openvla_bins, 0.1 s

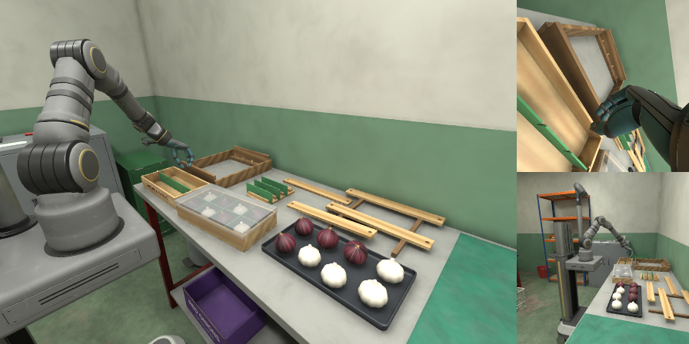R -290 -28 968, 27 95 11, 71 -28 65, 13, tips 12 27 105, 17 52 105, 3 52 105. Base. Camera 1204, -4 -92 -38

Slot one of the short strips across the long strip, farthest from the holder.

146 128 125 129 125 139 42 128 128 128 128 128 128 128 128 128 128 128 128
